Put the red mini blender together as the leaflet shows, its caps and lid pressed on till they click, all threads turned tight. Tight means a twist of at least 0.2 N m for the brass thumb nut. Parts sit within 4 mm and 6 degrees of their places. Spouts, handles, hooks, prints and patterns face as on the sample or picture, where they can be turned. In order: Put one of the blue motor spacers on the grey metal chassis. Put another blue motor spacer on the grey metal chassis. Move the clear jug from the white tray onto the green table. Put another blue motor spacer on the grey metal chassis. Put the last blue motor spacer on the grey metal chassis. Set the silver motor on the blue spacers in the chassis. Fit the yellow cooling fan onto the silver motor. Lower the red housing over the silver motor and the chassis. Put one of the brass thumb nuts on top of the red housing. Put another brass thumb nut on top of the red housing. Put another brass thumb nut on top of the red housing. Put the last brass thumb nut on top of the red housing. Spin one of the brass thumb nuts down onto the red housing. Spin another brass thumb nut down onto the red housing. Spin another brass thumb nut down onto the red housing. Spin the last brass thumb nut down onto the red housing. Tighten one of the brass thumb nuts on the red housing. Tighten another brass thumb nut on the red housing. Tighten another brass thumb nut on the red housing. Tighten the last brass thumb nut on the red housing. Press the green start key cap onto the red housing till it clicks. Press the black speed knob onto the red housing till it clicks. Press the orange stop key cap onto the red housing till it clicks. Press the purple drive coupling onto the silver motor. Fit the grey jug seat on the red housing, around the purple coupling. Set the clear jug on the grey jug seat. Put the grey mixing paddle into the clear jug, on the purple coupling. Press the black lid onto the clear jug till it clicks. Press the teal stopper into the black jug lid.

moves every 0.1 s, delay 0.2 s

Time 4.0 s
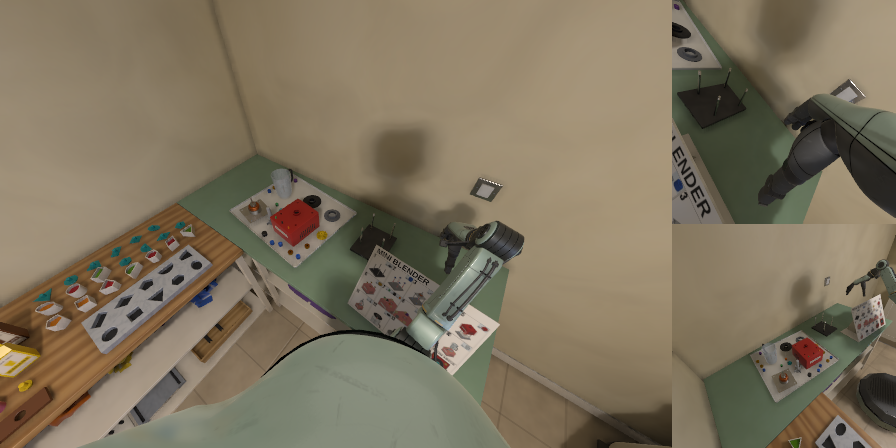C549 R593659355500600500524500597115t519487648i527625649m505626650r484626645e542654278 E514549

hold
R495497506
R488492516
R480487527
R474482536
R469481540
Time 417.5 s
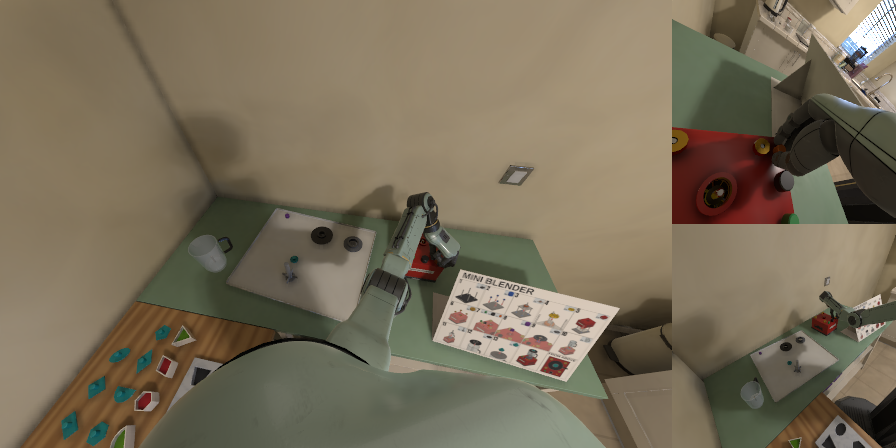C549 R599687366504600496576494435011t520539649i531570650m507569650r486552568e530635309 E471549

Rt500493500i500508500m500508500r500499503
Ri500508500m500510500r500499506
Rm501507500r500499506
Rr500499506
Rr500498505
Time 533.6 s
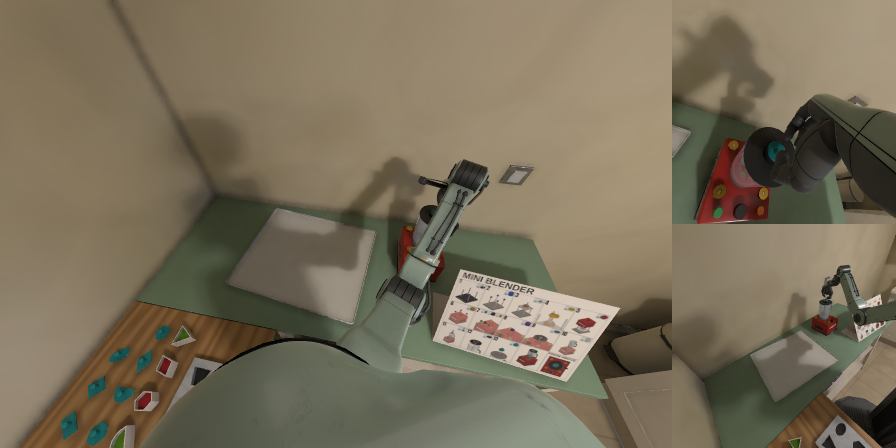C549 R592644390500600500550500586011t522535629i524578630m508553589r486549580e539634304 E471549

R500508500
hold
hold
hold
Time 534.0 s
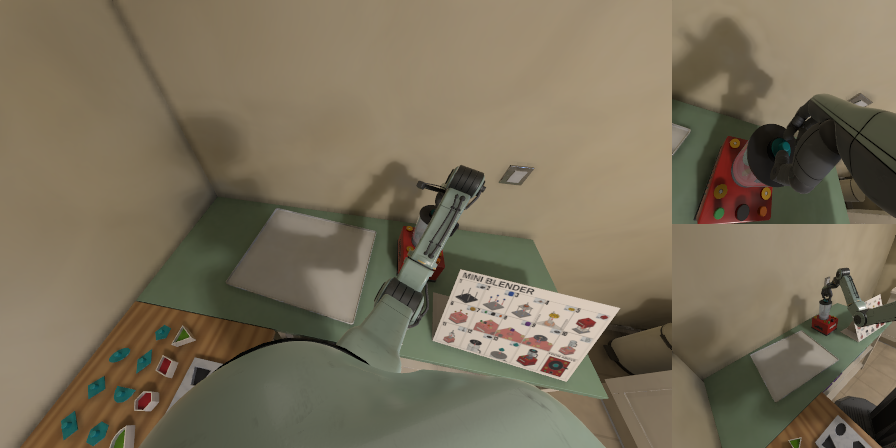C549 R592648390500600500550501586011t522535629i524578630m508553589r486549580e538636302 E471549

Rt500503500i500497500
Rt500502499i500498499
Rt500506498i500494498m500500498r500500498
Rt500501500i500498500m500500501r500499500
Rt500501500i500498500m500499500r500499500
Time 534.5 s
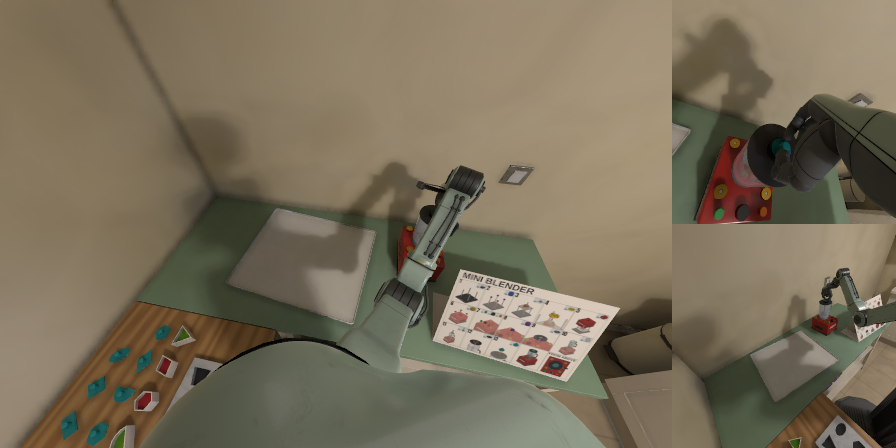C549 R592648390500600500550500586008t522537628i524575630m508553589r486549580e538636302 E471549

Rt501506498i501494498m500500497r500500498
Rt501512494i502488494m500500496r500500496
Rt501509496i502491496m500500496
R500502500t500505499i501495499m500500496r500500497
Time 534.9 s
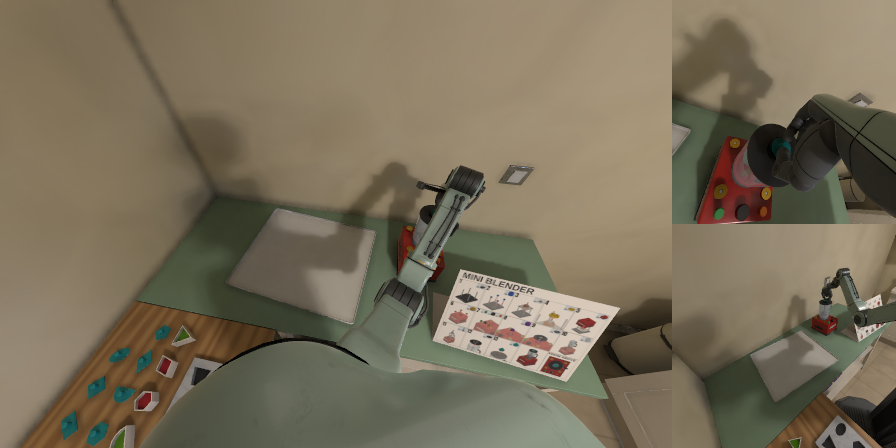C549 R592648390500600500550500586002t523541627i524571629m508552587r486548578e538636302 E471549

R500506499t500502500i500497500m500500496r500500497
R500509499t500501500i500499500m500500496r500500497
R500512500t500500501m500500496r500501497
R500512500i500499500m500501498
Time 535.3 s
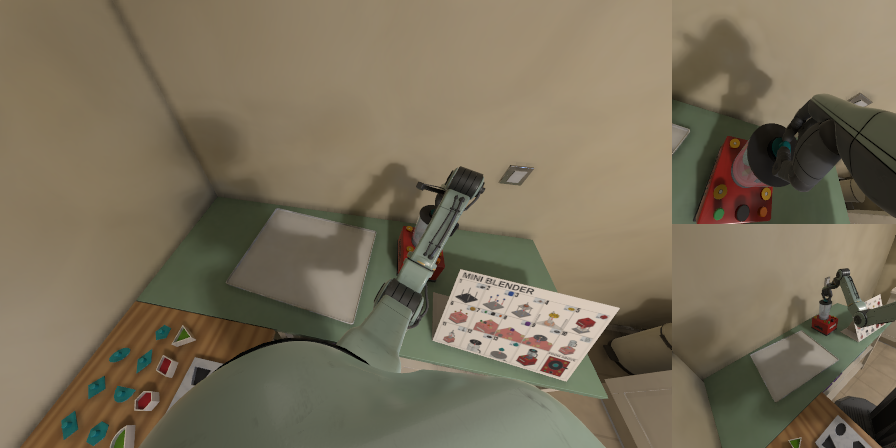C549 R592649390500600500550500586002t523541627i524571630m508552582r486548573e538636302 E471549

R499515500t500500501i499501501m500500501r500502500
R500516500t500499501m500500503r500501502
R500516500m500500504r500500503
Rt500501501i500499501
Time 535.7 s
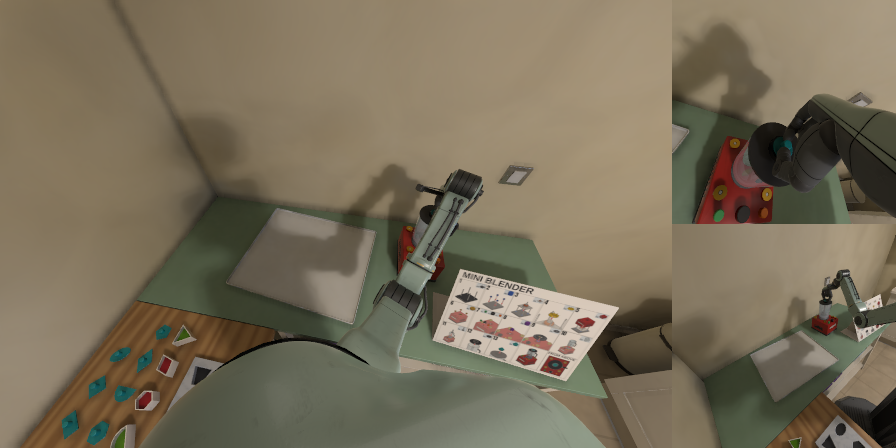C549 R592650391500600501550499586002t522541627i524572628m508553580r486550572e538637302 E471549

Rt500503501i500497501m500500499r500500499
Rt500504500i500496500m500500496r500501497
R500516500
Rt501504500m500500496r500501497
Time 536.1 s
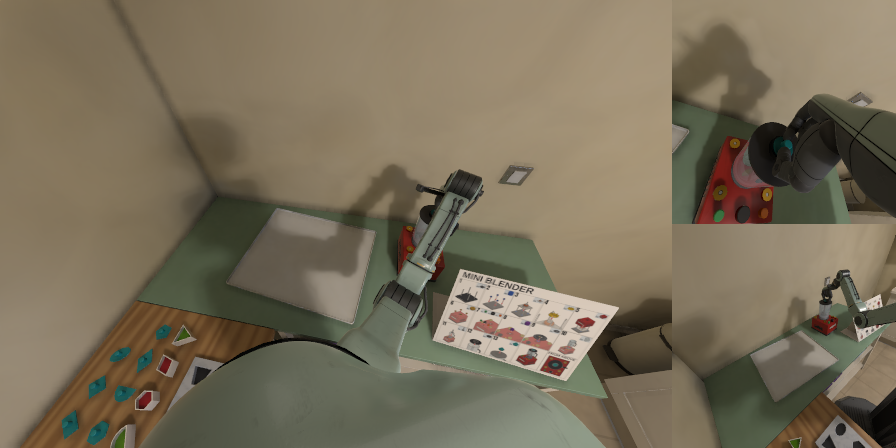C549 R592650391500600501550499586002t522541626i524572628m508553582r486550573e538637302 E471549

R501517500m500501497r500501497
R501519500
hold
Rr500500499
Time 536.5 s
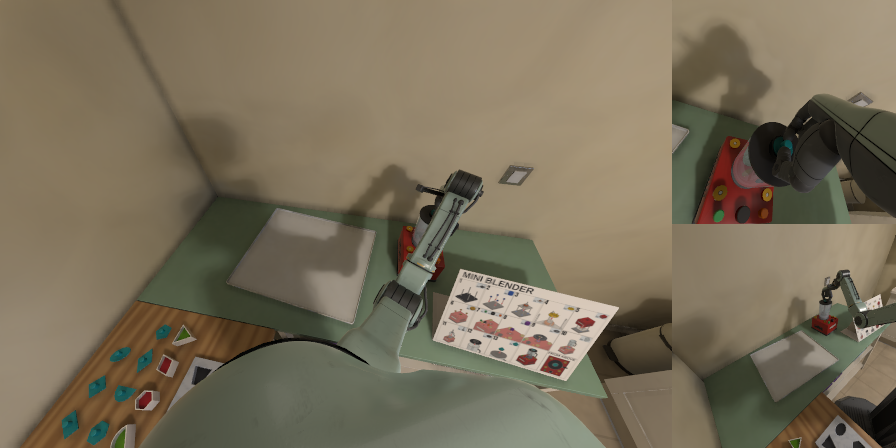C549 R593650391500600502550498586003t522541626i524571628m508554577r486551569e539637302 E471549

Rt501505500i501495500m500500499
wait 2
R500513500
R499508500
R499503500
R499499500t500504500i500497500
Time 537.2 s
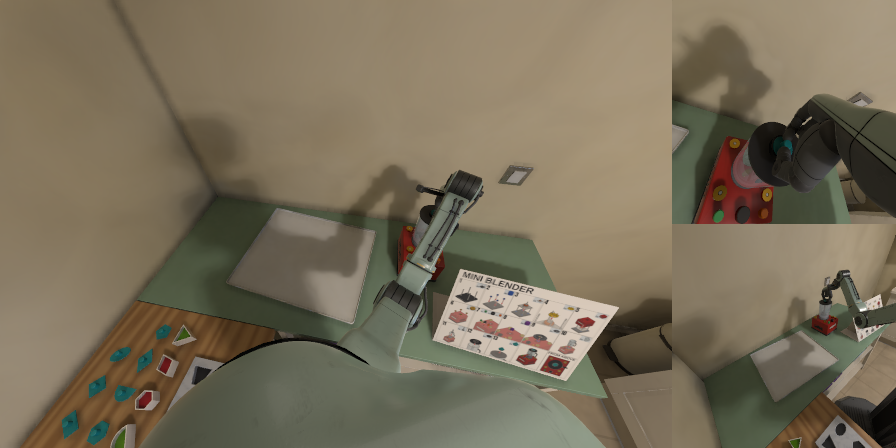C549 R593650391500600502550499586003t523541626i525571628m508554576r486551568e538637302 E471549

R499496500t500503500i500498500
R499494500t500502500i500499500m500500501
R500495500t500501499m500500502r500500501
Rt500500499i500500499m500499504r500499503
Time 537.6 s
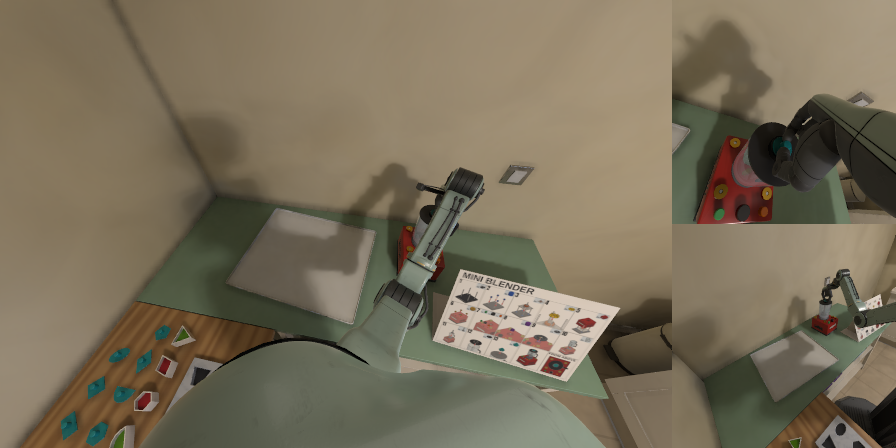C549 R592649390500600500550500586003t522540628i524571630m508554576r486551568e538636302 E471549

Rm500499504r500499504
Rt500501500i500499500m500499505r500499504
Rm500500504r500499504
Rm500500504r500499503
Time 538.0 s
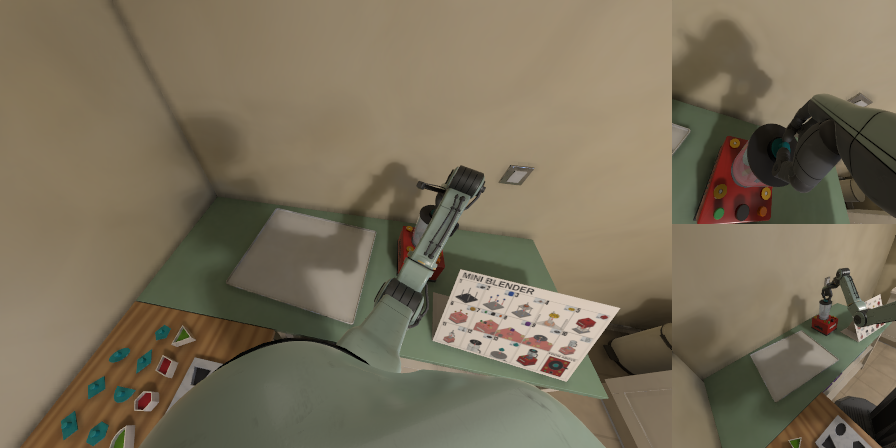C549 R592648390500600500550500586003t522540628i524572629m508553579r486550571e538636302 E471549

R502501498m500500503r500499503
R503503498
R502507499m500500502r500500502
R500510499
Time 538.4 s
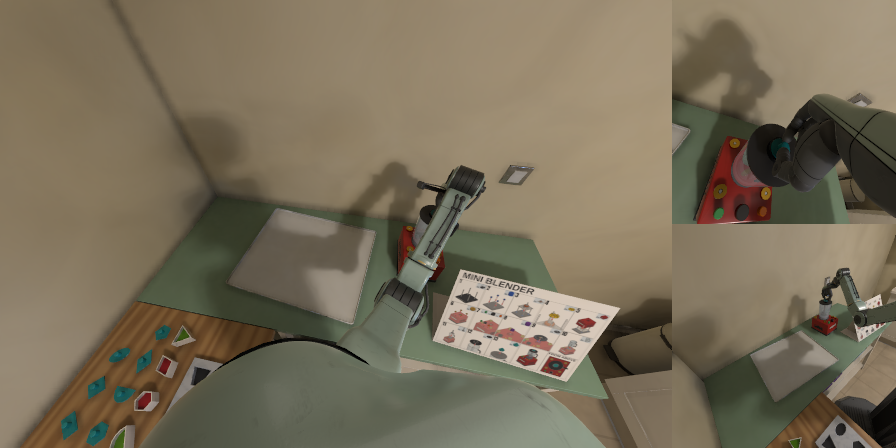C549 R592648390500600500550500586003t522540628i524571630m508552584r487549575e539636302 E471549

R500510500
R500511500i500500501m500500501
R500514499r500500501
R500516499
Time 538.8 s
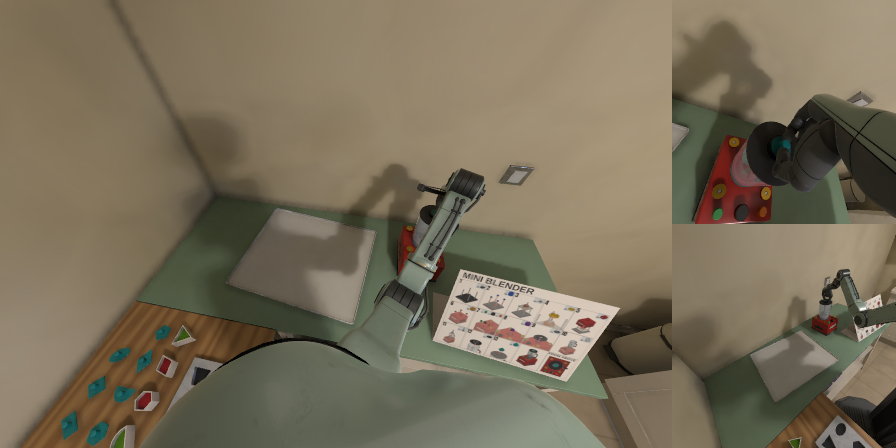C549 R593650390500600501550499586003t522540628i525571629m508552586r487549577e539637302 E471549

Rt500500501
R501514500t500501501
R501510500t500502501i500498501m500500499r500500499
R500506500m500500497r500500497
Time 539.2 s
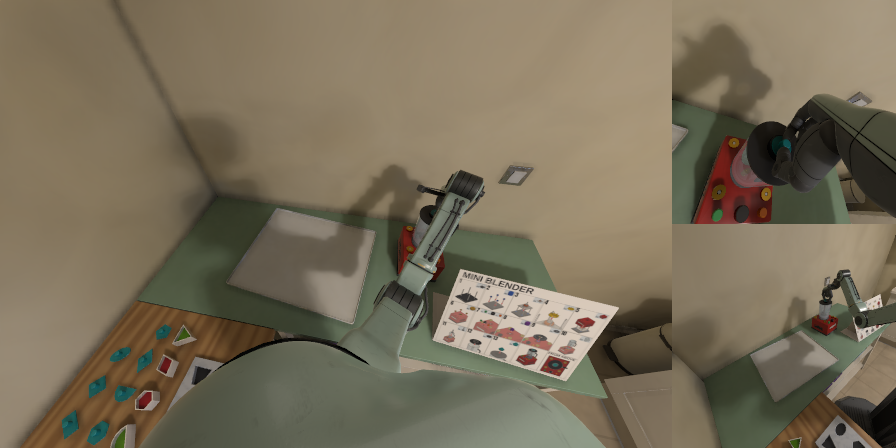C549 R593650390500600502550498586003t522540627i525572629m508552587r486549578e539637302 E471549

R500501500
R500499500499500500500m500500497r500500497
R499498500t500501500m500500499r500500499
R497498501i500499500
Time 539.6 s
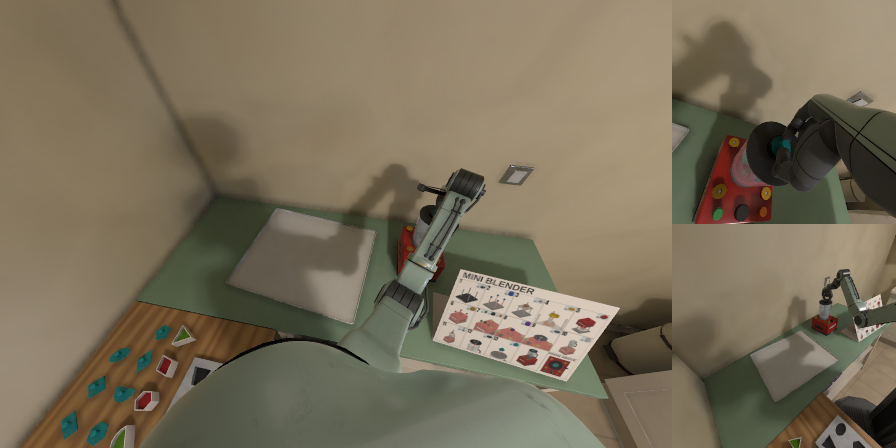C549 R593649390500600500550500586002t522540628i525571630m508552584r487549575e539637302 E471549

R498498501m500500502r500500501
Rr500500502
Rm500500502
Ri500499500r500500502
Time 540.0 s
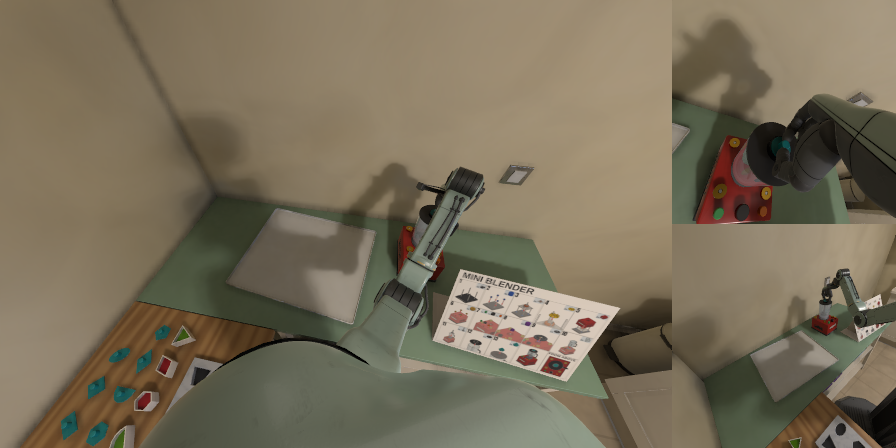C549 R592649390500600500550500586003t522540629i524571630m508552585r487549575e538636302 E471549

Rm500500501
Rm500500501
R499499500i500499499
Rm500500501
hold
Rt500501500r500500501
hold
Rt500501499
Rt501504498i501496498m500500499r500500499
Rt501505498i501495498m500500496r500500497
hold
Rm500500496r500500497
